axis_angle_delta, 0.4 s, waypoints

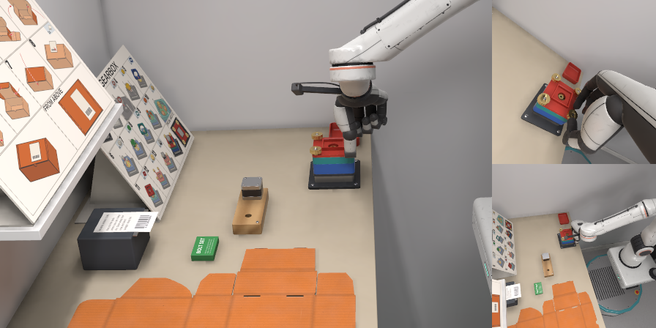R 432 -207 882, -2 -4 -100, -7 -100 4, 11, tips 24 43 155, 25 90 157, 9 61 105, -14 57 94, -30 56 85. Base. Camera 423 1434 1677, 13 -89 -44, -99 -11 -9

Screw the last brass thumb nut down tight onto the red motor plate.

position: -0.1 0.0 -0.1; rotation: -0.02 -0.04 1.00 18.9; gripper: 0.9; thumb: 0.0 -0.1 0.0; index: 0.0 -0.5 0.0; middle: 0.0 0.0 0.0; little: 0.0 0.0 0.0
base: 0.0 0.0 0.0
